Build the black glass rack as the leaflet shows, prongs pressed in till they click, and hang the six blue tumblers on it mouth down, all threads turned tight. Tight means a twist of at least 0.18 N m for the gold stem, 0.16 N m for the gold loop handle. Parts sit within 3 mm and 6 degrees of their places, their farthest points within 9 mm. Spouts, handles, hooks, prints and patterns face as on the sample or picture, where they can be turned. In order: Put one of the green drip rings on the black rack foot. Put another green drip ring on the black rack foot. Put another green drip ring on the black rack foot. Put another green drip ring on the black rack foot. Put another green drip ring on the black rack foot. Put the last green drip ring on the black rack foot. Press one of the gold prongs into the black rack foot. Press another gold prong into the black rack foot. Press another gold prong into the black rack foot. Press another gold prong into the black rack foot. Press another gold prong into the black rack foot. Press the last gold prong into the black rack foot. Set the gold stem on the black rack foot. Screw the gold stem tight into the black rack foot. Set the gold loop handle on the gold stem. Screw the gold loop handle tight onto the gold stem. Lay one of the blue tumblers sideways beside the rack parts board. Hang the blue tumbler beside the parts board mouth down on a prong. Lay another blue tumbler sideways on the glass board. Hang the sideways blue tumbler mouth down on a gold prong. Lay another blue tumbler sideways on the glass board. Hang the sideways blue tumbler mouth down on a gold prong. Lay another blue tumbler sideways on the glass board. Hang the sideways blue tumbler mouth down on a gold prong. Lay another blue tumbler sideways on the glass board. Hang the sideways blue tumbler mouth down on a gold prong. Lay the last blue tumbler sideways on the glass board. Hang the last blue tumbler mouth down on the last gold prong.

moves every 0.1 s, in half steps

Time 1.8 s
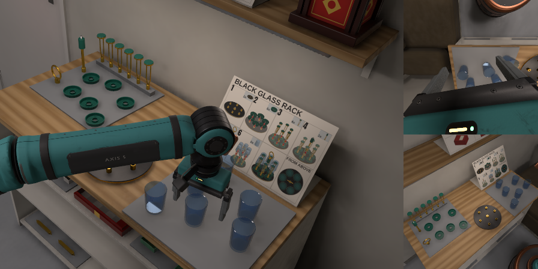C539 R520693419500600500410500543110

R497498500
B501502500
B504508500
B508516500
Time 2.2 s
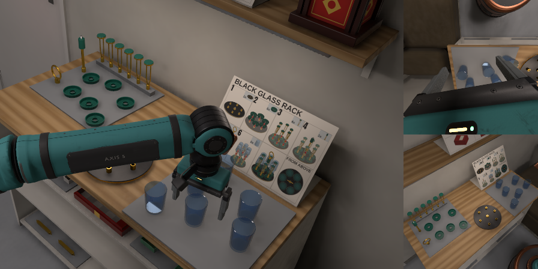C539 R519693421500600500410500543110

B512525500
B516533500
B520540501
B523546501
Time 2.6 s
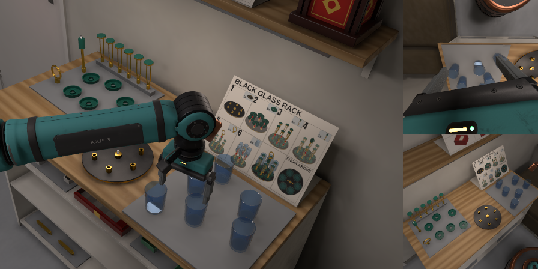C539 R509693433500600500410500543110

B526552501
B528558500
B530562500
B531565500
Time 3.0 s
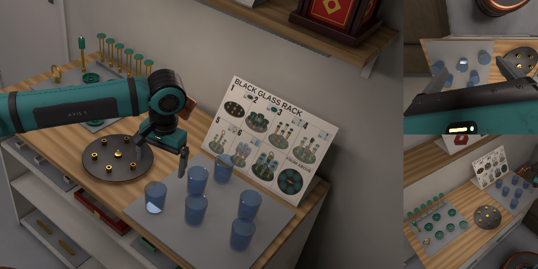C539 R493693454500600500410500543110

B533566501
B533567501
B533567501
B532566501
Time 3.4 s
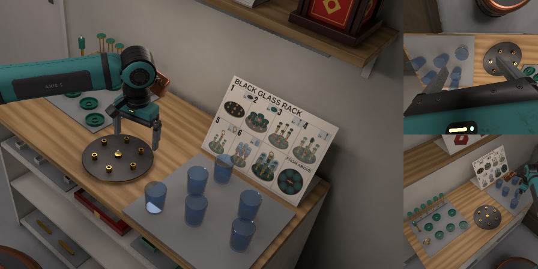C539 R474693478500600500410500543110

B531564501
B530561500
B528556500
B525550501
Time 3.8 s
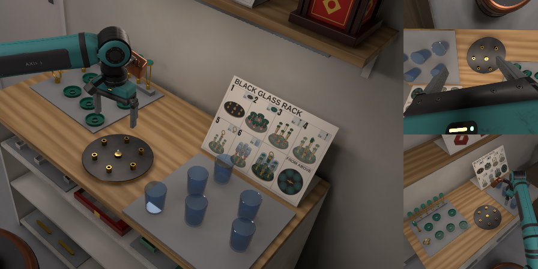C539 R457693500500600500410500543110

B521544501
B518538500
B515530500
B511522500
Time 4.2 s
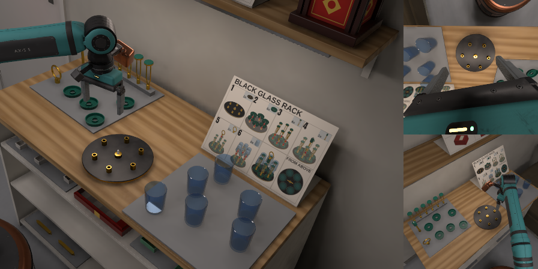C539 R447693512500600500410500543110

B506513500
hold
hold
hold
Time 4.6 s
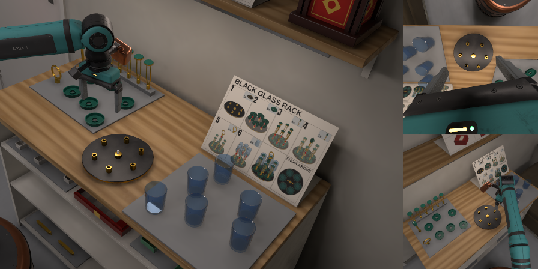C539 R446693514500600500410500543110

hold
hold
hold
hold
R479518537
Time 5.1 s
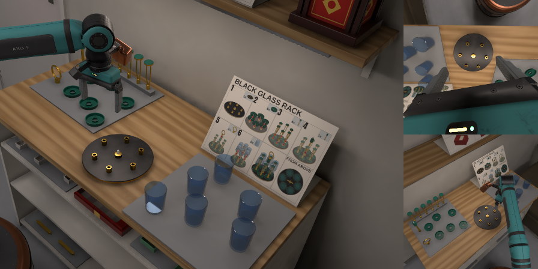C539 R446693514500600500410500543110

R461536577
R445554610
R441558620
R439560619
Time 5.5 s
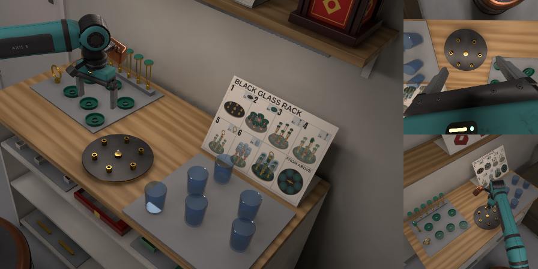C539 R439700528500600499410500543110

R441560620502498499500
R439560622
R439560622
R439562622
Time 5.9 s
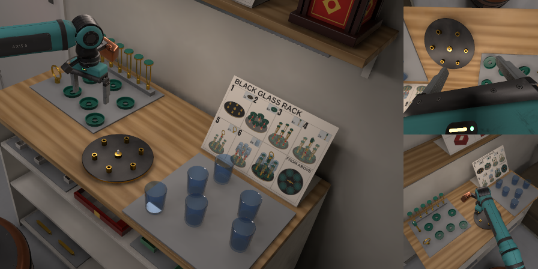C539 R430710548500600499409501542110

R439562622501500502480
R440562623
R440562623503498500500
R440562623
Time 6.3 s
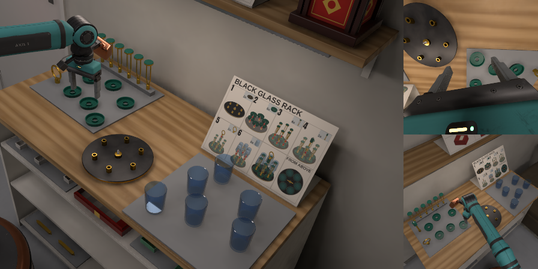C539 R420721567500600499409500542090

R439560622
R439560622
R440560623
R440560623
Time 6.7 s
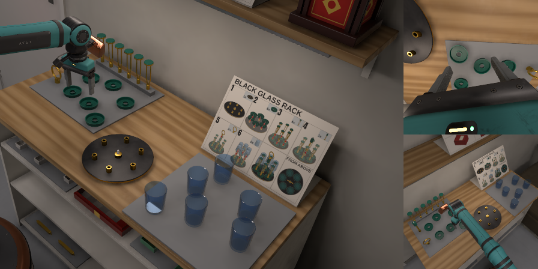C539 R411731587500600500409500541090

R440560623500498500500
R442562622
R442562622
R442562622
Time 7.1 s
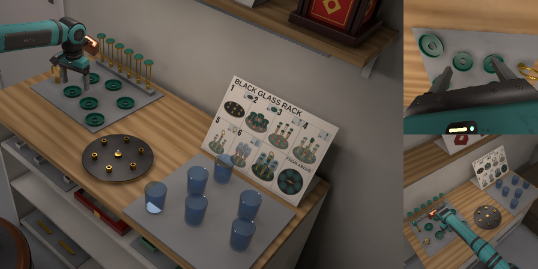C539 R402741607500600499409501541090

R443560616
R452560595
R466558566
R481540535
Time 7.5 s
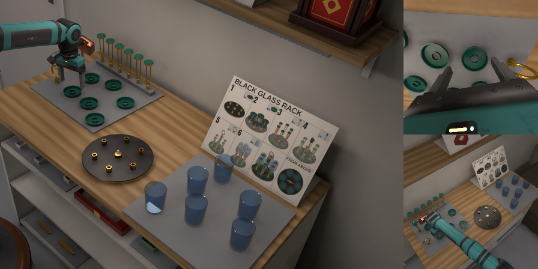C539 R394751623500600499409501540090

hold
R498504504
hold
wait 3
R498496497
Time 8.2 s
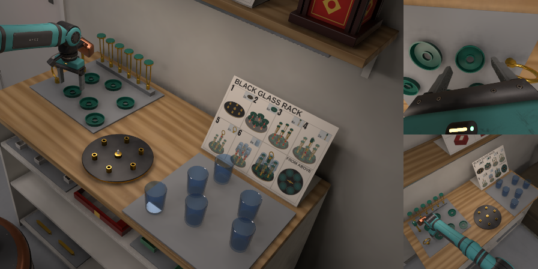C539 R393754625500600500409500540090

hold
hold
R499512498
R500530497
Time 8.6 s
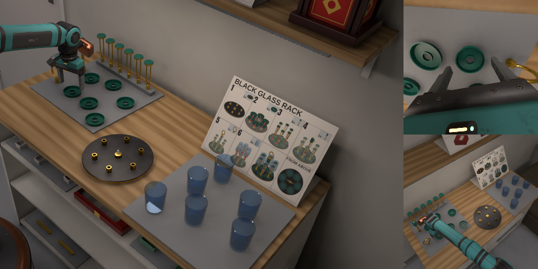C539 R393755625500600500409500540090

R500542497
R499542496
R499530496
hold
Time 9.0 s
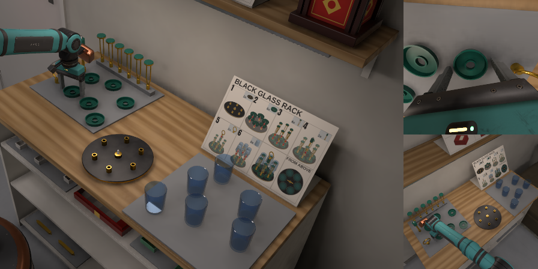C539 R393762625500600500409500540090

R499504498
hold
hold
R499498498500500500482
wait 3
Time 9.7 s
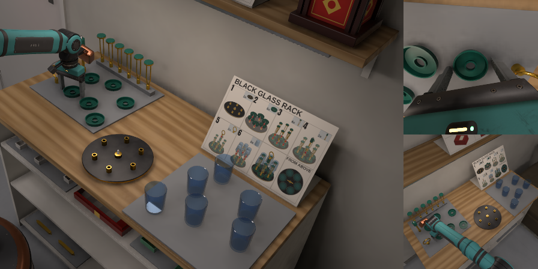C539 R393762625500600500409500540082

hold
hold
R499482498
R499452496
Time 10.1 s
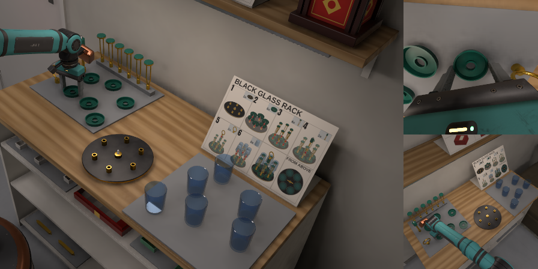C539 R393761625500600500409500540075

R510438473502498499500
R525444435
R542464400
R551482378500498500500
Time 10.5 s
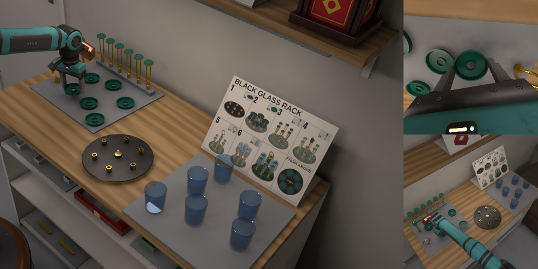C539 R397753615500600500408500540075

R554490371
R552494370
R552494370500498500500
R552494370500496500500
